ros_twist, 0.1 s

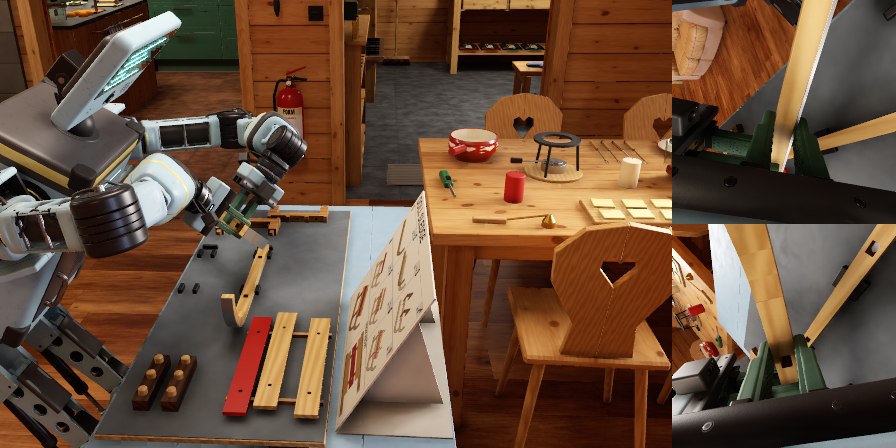R 459 -17 162, 53 45 -71, -55 -45 -70, 22. L 437 23 159, -55 -45 -70, 53 45 -71, 19. Base. Camera 746 -1314 777, -5 91 -42, 100 5 -1

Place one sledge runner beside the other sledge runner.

right_twist: {linear: {x: 0.000, y: 0.000, z: 0.000}, angular: {x: 0.00, y: 0.00, z: 0.00}}
right_gripper: {position: 0.000}
left_twist: {linear: {x: 0.000, y: 0.000, z: 0.000}, angular: {x: 0.00, y: 0.00, z: 0.00}}
left_gripper: {position: 0.044}
cmd_vel: {linear: {x: 0.000, y: 0.000}, angular: {z: 0.00}}
